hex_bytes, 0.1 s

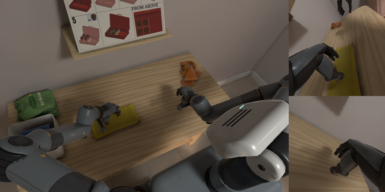R 287 858 609, -4 97 23, -10 -23 97, 44, tips 17 16 124, 26 77 125, 6 77 125, -15 77 121. L -82 899 489, 6 100 8, -61 10 -78, 55, tips 16 -11 123, 27 -82 125, 6 -83 124, -16 -83 121. Base. Camera 1757, 8 81 58, 100 -10 0

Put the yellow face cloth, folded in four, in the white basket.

76785F8288097E08468D28008008008008008008008008008008008007E97C98287E280A8AC6D7800800800800800800800800800800800800800800800
